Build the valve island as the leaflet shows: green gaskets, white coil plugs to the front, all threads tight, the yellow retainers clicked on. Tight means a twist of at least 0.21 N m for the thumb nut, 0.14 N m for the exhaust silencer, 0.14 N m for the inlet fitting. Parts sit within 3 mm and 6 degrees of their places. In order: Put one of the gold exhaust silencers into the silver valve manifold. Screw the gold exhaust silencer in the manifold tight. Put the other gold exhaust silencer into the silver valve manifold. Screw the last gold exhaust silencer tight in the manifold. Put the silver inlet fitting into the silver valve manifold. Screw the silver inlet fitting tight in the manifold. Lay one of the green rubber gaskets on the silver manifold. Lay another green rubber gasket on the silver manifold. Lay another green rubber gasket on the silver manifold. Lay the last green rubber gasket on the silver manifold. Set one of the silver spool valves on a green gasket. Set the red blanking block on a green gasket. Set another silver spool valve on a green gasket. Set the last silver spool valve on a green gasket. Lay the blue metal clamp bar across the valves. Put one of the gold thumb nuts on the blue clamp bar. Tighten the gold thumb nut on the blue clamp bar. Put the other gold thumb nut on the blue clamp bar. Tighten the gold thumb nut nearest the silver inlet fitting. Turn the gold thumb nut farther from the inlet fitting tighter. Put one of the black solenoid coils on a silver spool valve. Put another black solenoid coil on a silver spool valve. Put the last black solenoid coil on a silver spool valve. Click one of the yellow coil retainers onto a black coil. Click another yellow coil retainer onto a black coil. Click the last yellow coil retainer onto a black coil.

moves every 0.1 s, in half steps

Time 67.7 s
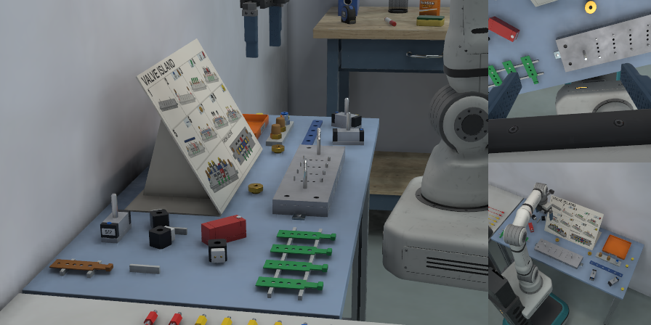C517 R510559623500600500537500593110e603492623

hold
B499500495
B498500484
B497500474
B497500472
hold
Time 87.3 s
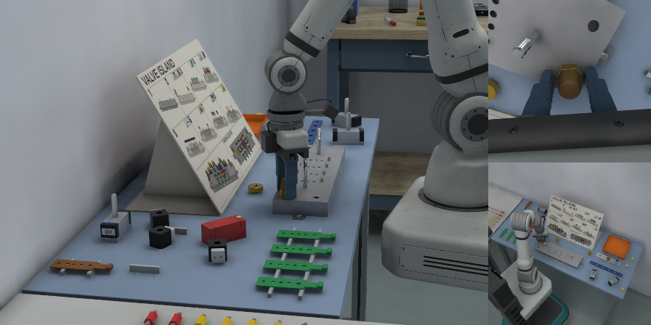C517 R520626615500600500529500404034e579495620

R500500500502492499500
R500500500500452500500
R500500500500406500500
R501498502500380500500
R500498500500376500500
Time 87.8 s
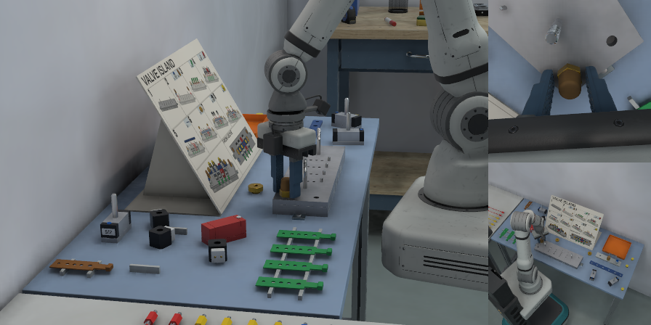C517 R520626615500600500574500433034e579495620

R500500500500376500500
R500500500500376500500
R500500500499376498500
R500500500499376498500
R500500500500376500500
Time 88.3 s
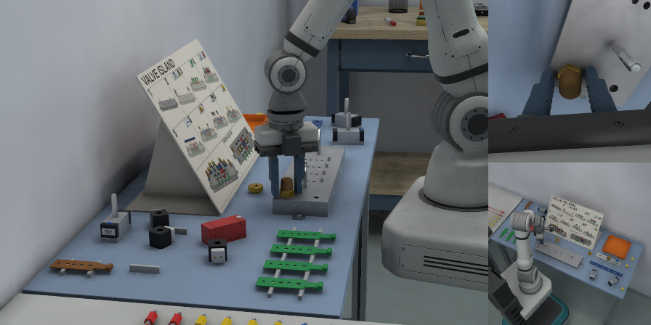C517 R520626615500600500594500534034e578495620

R500500500500376500500
R500500500500374500500
R500500500502374499500
R500500500500376500500
R500498500500376500500
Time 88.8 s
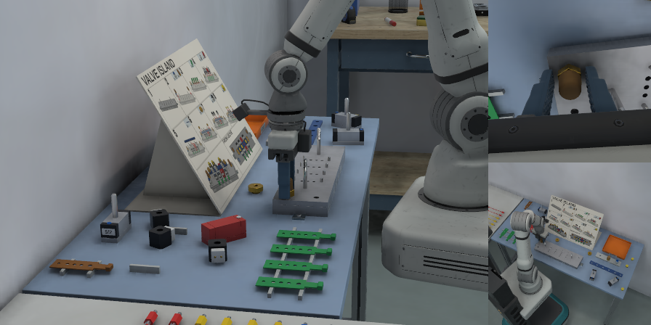C517 R520626614500600500513500599034e579495620

R501500502500376500500
R500500500502376499500
R500500500502376499500
R500500500499374498500
R500500500499374498500
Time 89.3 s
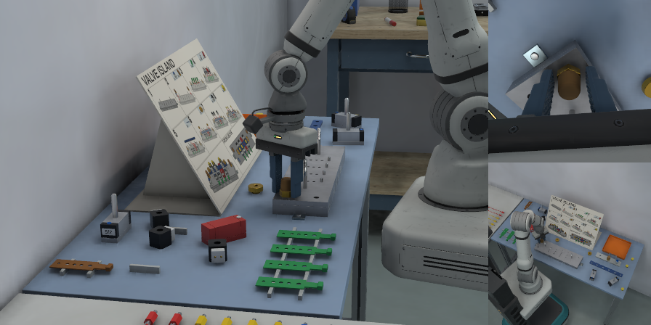C517 R520626615500600500418500557034e578495620

R500500500500376500500
R500498500500376500500
R500498500500376500500
R500500500500376500500
R500500500500384500466
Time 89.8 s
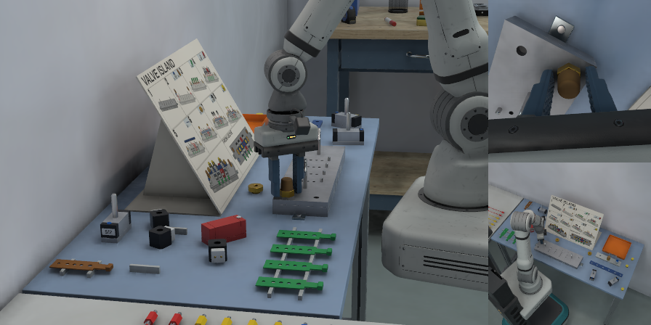C517 R520626615500600500411500454034e579495620

R500500500500424500500
R500500500500468500500
hold
hold
hold
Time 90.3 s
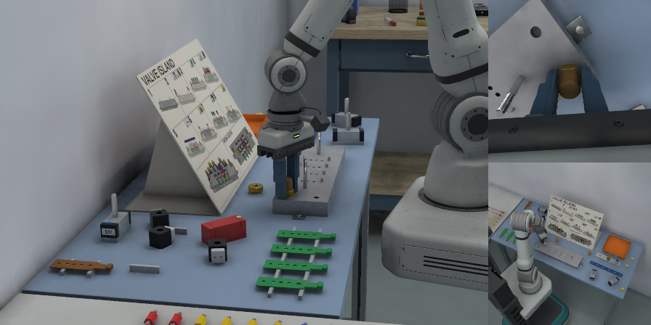C517 R520626615500600500432500427023e579495620

R500500500500508500500
R500500500500548500500
R500500500500594500500
R500500500500620500500
R500500500500624500500
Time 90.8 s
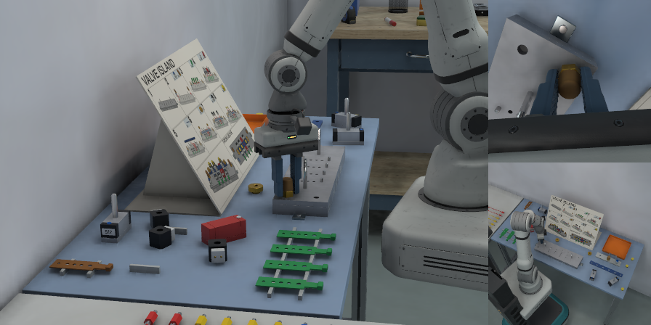C517 R520626615500600500404500472023e578495620

R500500500501624502500
R500500500501624502500
R499500498501624502500
R499500498501624502500
R499500498501626502500
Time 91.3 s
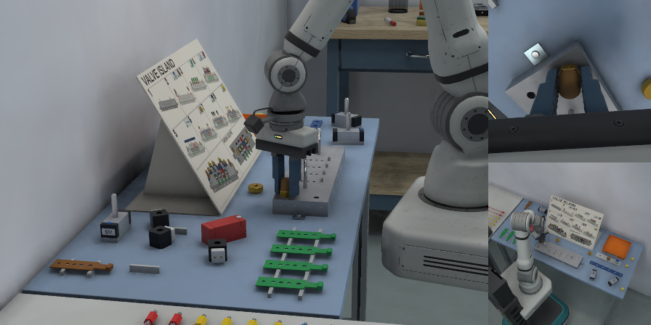C517 R520626615500600500430500572023e578495620

R499500498501626502500
R497500500501624502500
R498500501501624502500
R498500501501624502500
R498500501503624500500
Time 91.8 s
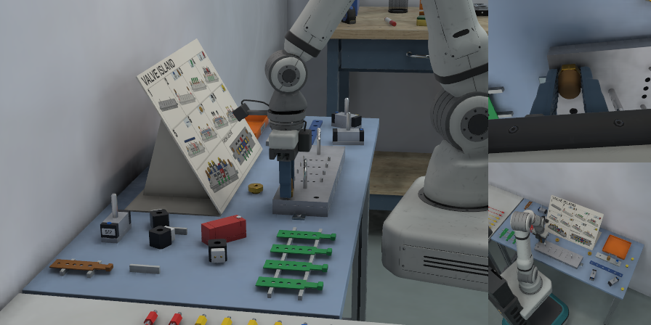C517 R520626614500600500532500595023e579495620

R498500501503624500500
R498500501503626500500
R498500501503626500500
R498500501503624500500
R498500501500624500500
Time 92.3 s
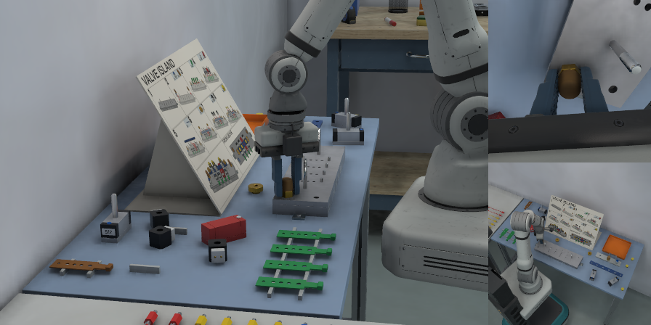C517 R520626614500600500599500516023e578495620

R498500501500624500500
R498500501503624500500
R498500501500624500500
R500500500500626500500
R500500500501618502500
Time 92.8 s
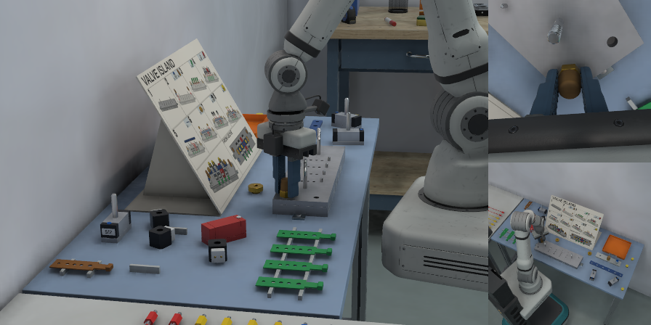C517 R520626614500600500560500420023e578495620

R500500500500576500500
R500500500500530500500
hold
hold
R500500500500500500511
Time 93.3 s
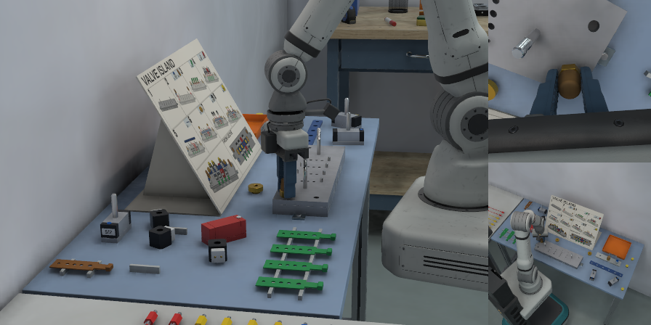C517 R520626615500600500530500404023e578495620

hold
hold
hold
R500500500500494500500
R500500500500456500500
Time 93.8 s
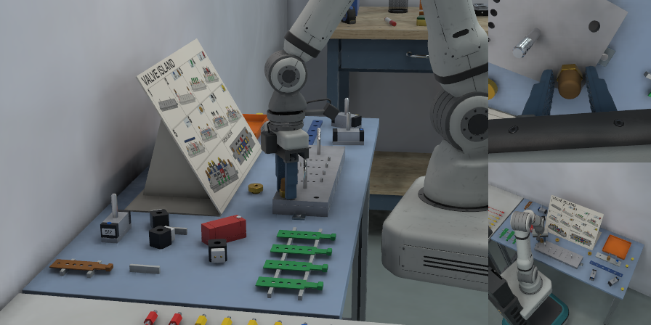C517 R520626614500600500533500406034e578495620

R500500500500416500500
R500500500500394500500
R500500500500388500500
R500500500500388500500
R500500500500388500500
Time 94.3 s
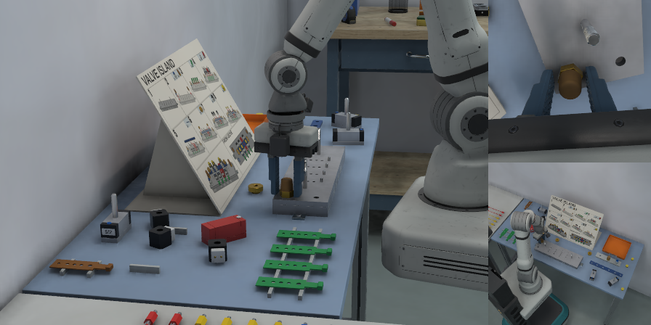C517 R520626614500600500595500470034e578495620

R500500500500388500500
R500500500500388500500
R501500502502388499500
R501498502502388499500
R500498500499388498500
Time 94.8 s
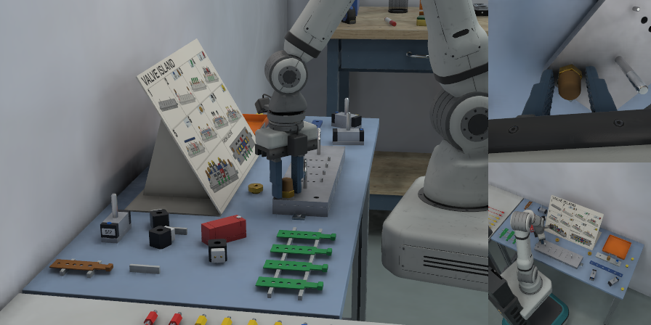C517 R520626615500600501578500563034e578495620

R500500500499388498500
R500500500500388500500
R500500500500388500500
R500500500500388500500
R500500500500396500466
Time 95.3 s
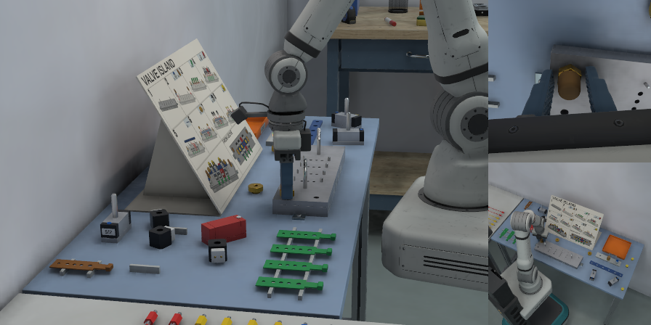C517 R520626615500600500491500600034e578495620

R500500500500432500500
R500500500500472500500
R500500500
hold
hold
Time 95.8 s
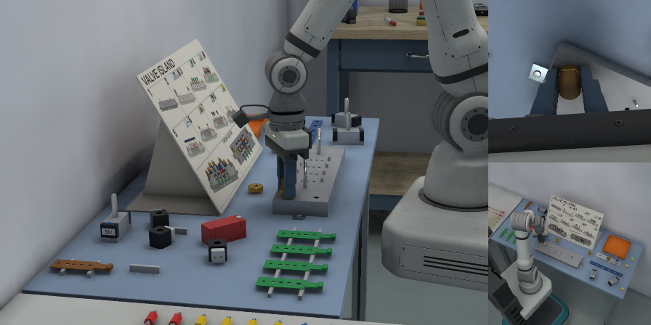C517 R520626615500600500471500596023e578495620

R500500500500508500500
R500500500500542500500
R500500500500580500500
R500500500500602500500
R500500500500608500500
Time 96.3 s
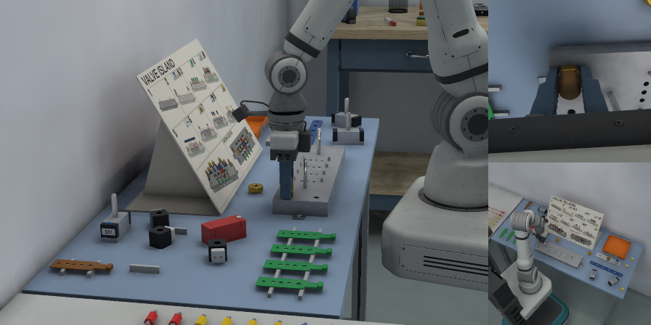C517 R520626615500600500525500597023e578495620

R500500500500608500500
R500500500500608500500
R500500500500608500500
R500500500500608500500
R500500500500608500500
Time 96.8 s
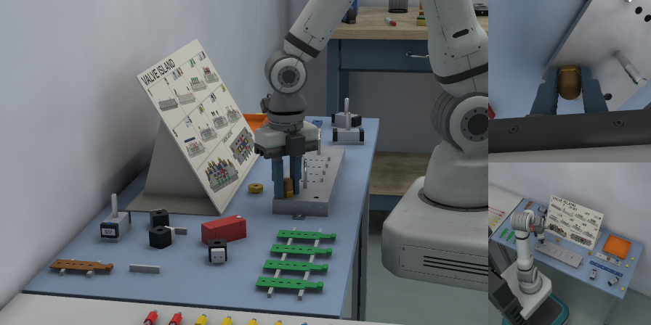C517 R520626615500600500593500536023e578495620

R500500500500608500500
R500500500501608502500
R500500500501606502500
R500500500500592500500
R500500500500574500500
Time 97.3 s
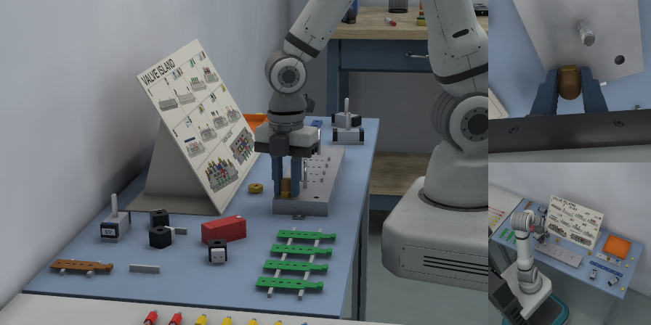C517 R520626615500600500588500452023e578495620

R500500500501554502500
R500500500500538500500
R500500500500528500500
R500500500500526500500
R500500500500520500500
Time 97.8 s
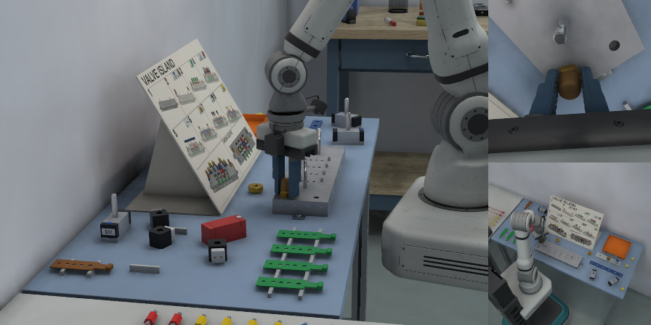C517 R520626615500600500572500431024e578495620

hold
hold
R500500500500506500510
hold
hold
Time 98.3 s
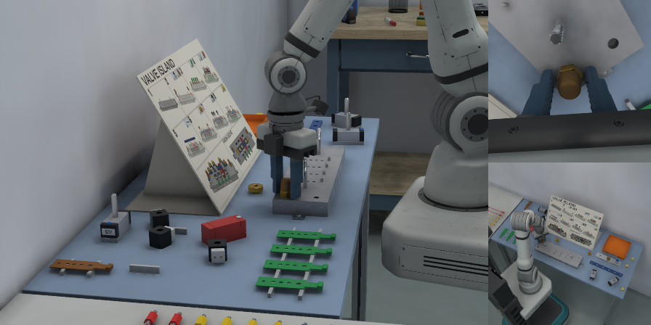C517 R520626615500600500570500428034e578495620

hold
R500494500
R500468500
R499436506500496500507
R500418530500482500500
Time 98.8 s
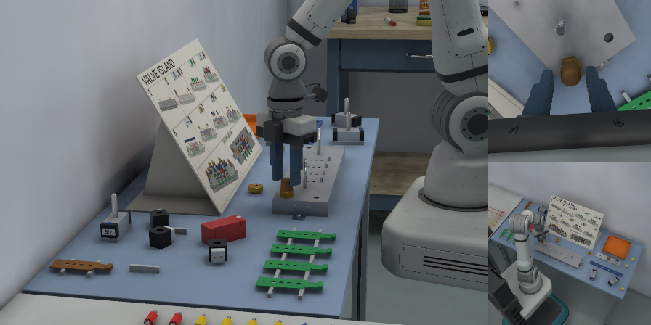C517 R520618615500600500571500429038e584494621

R502420562500462500500
R501444597500442500500
R503470623502426499500
R503492636502418499500
R502498639502416499500
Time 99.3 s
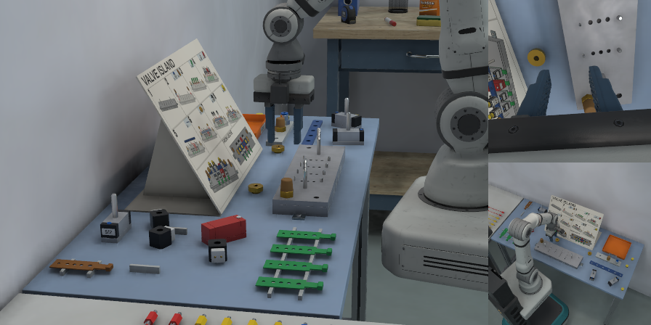C517 R520608643500600500598500479041e593492625

R504502640502416499500
R504502640502416499500
R504502640502416499500
R502500639503416500500
R502502639503416500500
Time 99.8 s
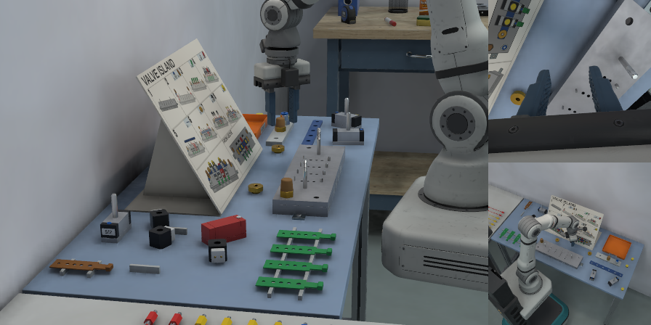C517 R521607678499600500587501550041e585494635

R504502640502416499500
R504502640502416499500
R502502642502416499500
R504502640502416499500
R502504639500416500500
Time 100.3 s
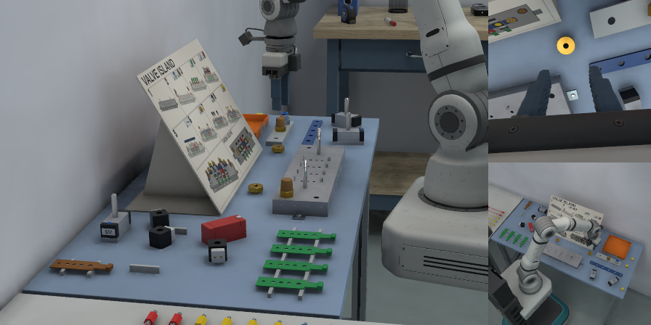C517 R522607713500600500531500595041e577500652

R503510636501418502500
R502516632503420500500
R501526614503430500500
R501536594502444499500
R502544562502462499500
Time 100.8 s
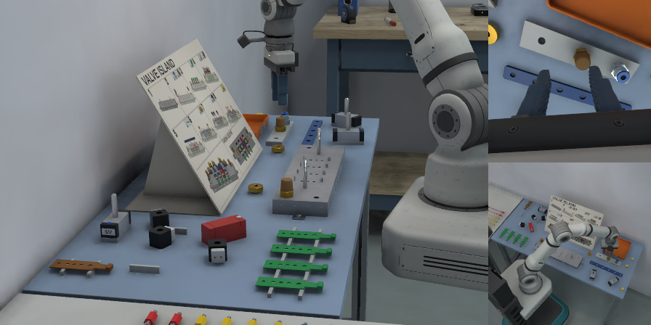C517 R522613741500600500473500596041e570511671

R501546537502478499500
R499530516501490502500
hold
hold
hold
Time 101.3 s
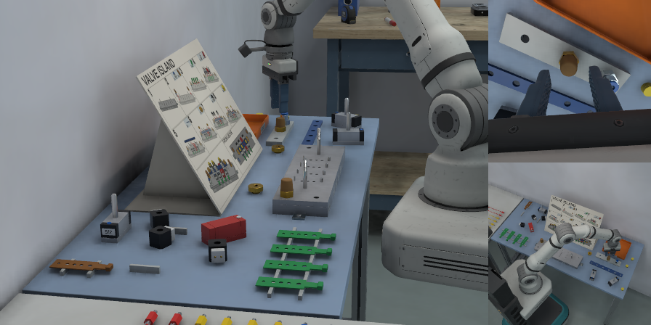C517 R522618744500600500466500594041e568515676

hold
R502512499500504500500
R503528498500506500500
R503550498
R502560499
R500548500
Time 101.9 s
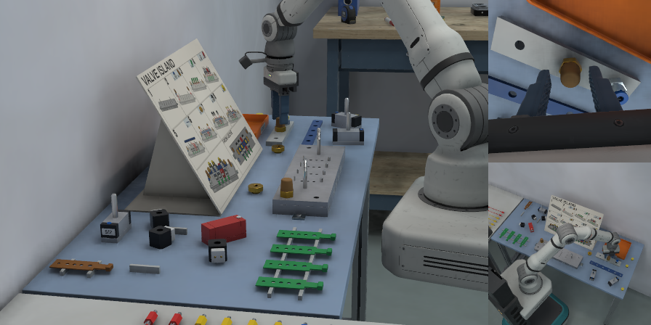C517 R523626744500600500469500595041e567518679

R500526500
R500508500
R502504499500500500460
R500502500500500500460
R500500500500500500461
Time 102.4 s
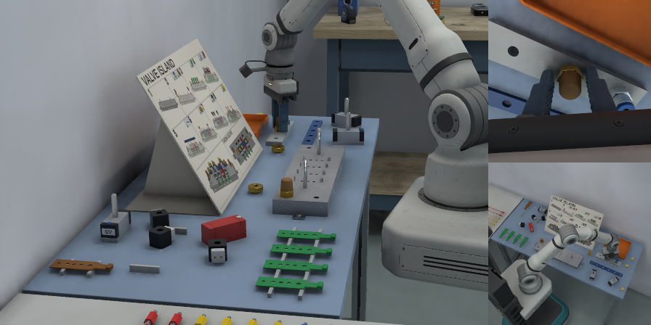C517 R523630744500600500469500595030e566519680

hold
hold
hold
R500496500
R500476500
R502454496500496500500
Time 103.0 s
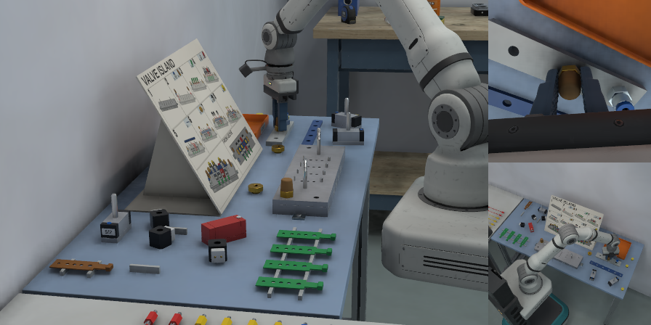C517 R522629744500600500469500595023e566519680

R506438478500480500500
R510438457500458500500
R516450438500438500500
R520464427499428498500
R521478421499422498500
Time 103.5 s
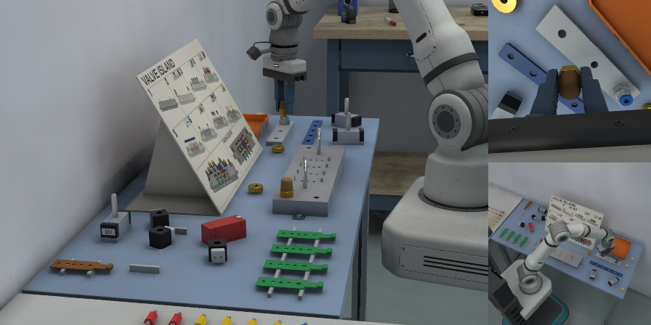C517 R526616733500600500435500576023e572509668

R520486420500420500500
R521492419500420500500
R522494420500422500500
R521496421499422498500
R521498421499420498500
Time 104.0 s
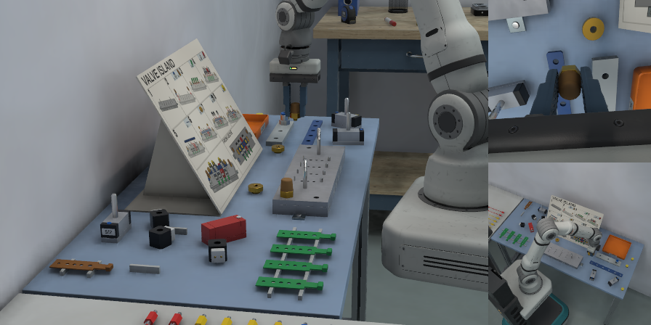C517 R531614712500600501401500516023e579500654

R519502423499422498500
R520504427498428501500
R517506437498436501500
R515510446500446500500
R510522460499460498500
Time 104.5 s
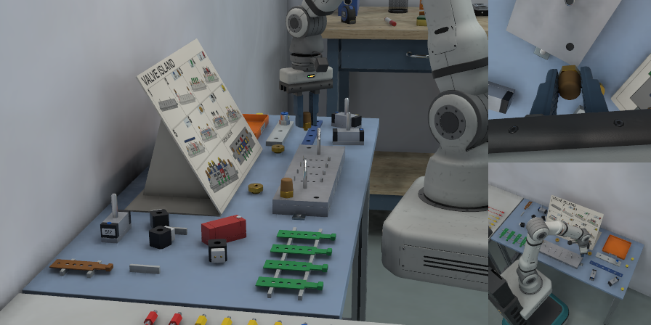C517 R535615695500600501410500457023e584496644

R506528475499476498500
R503522490498488501500
hold
R502500499500500500500
R500498500
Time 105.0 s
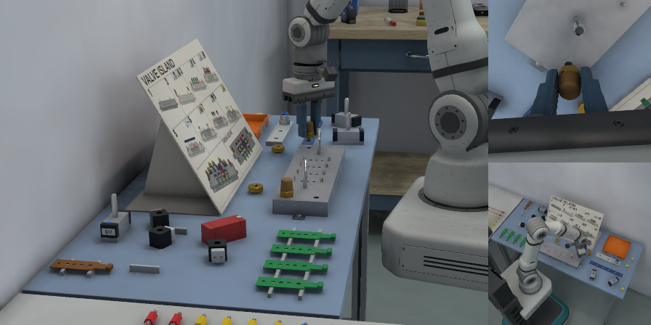C517 R536619692500600500415500447023e584496644

hold
hold
R500508500
R502518499
R502520499
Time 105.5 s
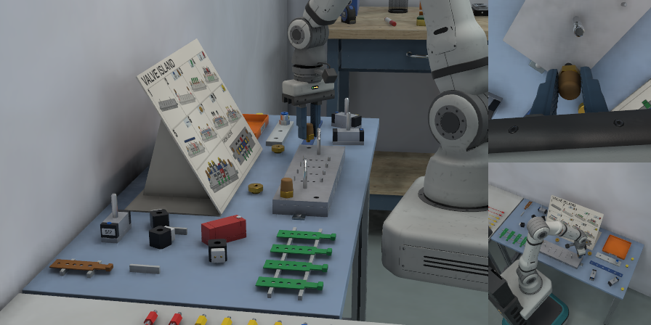C517 R536621692500600500415500447023e583497645

R502516499
R500510500
R500508500
R500508500
R502508499
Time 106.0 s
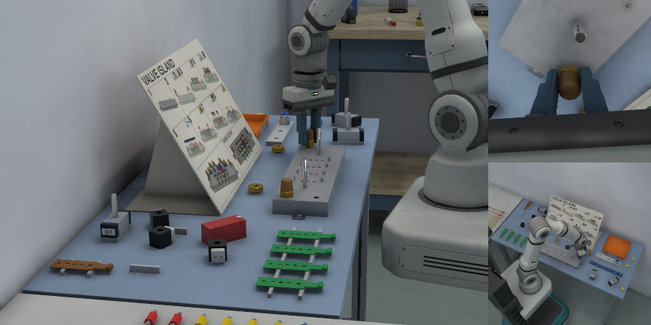C517 R536624692500600500415500447023e581498647

R500508500
R500508500
hold
hold
R499504498500546500500
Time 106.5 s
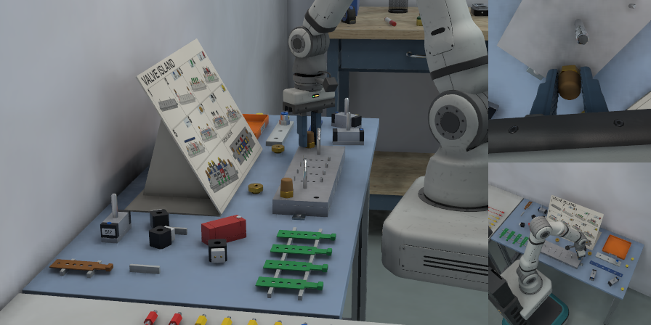C517 R537625692500600500415500447023e580498647

R499504498500592500500
R499504498500618500500
R499504498500620500500
R500504500500622500500
R500504500500622500500
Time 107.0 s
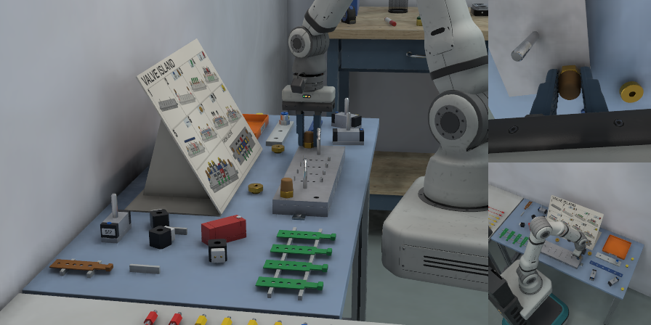C517 R536625692500600500407500536023e580498647

R500504500502620499500
R502504499502620499500
R502504499500622500500
R502504499500622500500
R502502499500620500500
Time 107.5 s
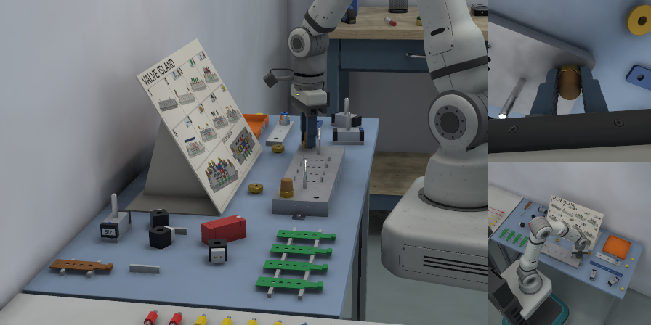C517 R536625692500600500484500599023e580498647

R503502498500620500500
R502502496500622500500
R502502496500622500500
R502502496500620500500
R502502496500620500500
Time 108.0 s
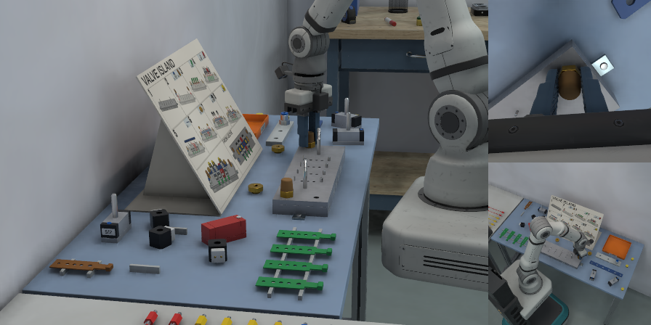C517 R536625692500600500577500563023e580498647

R502502496500622500500
R501502494500622500500
R501502494500620500500
R501502494500620500500
R499502496500622500500
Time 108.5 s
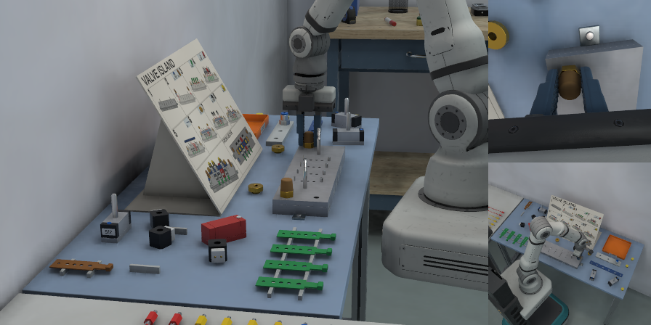C517 R536625692500600500594501465023e581498647

R499502496500622500500
R499502496500620500500
R499502496500620500500
R498502497500622500500
R498502497500622500500
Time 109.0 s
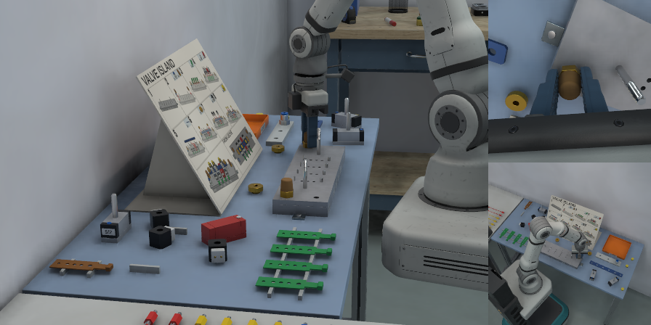C517 R537625692500600500516500401023e581498647

R498502497500620500500
R498502497500612500500
R498502497500574500500
R499502498500532500500
hold
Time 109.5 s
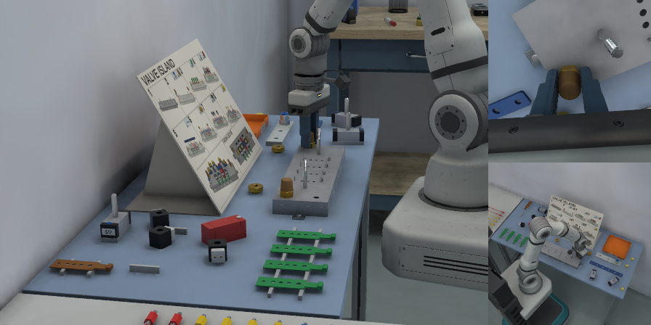C517 R537625692500600500445500416023e581498647

hold
R499502498500500500511
hold
hold
hold
hold
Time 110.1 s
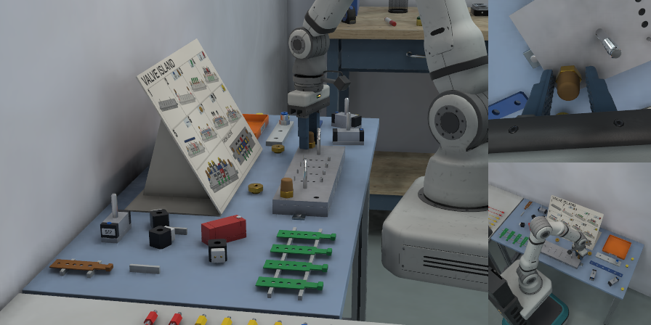C517 R536626692500600500445500417034e580498647

hold
R500500500500492500500
R500500500500452500500
R500500500500408500500
R500500500500382500500
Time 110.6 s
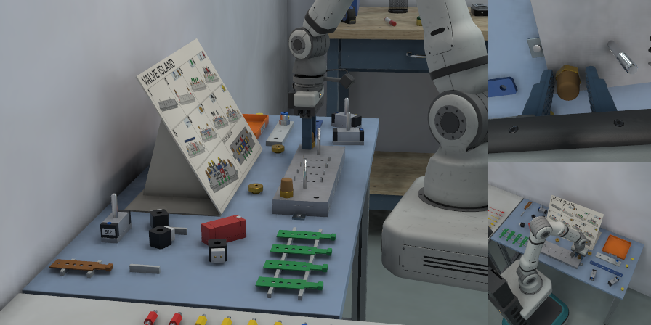C517 R536626692500600501483501401034e580498647

R500500500500376500500
R500500500499374498500
R500498500499376498500
R500498500500376500500
R500500500498376501500
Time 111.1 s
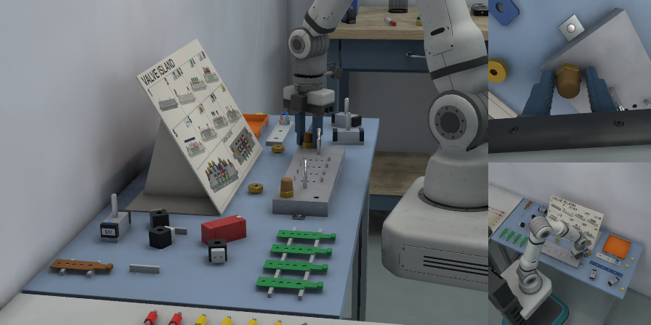C517 R536625692500600501580500440034e580498647

R500500500500376500500
R500500500500376500500
R500500500500374500500
R500500500499374498500
R500500500499376498500
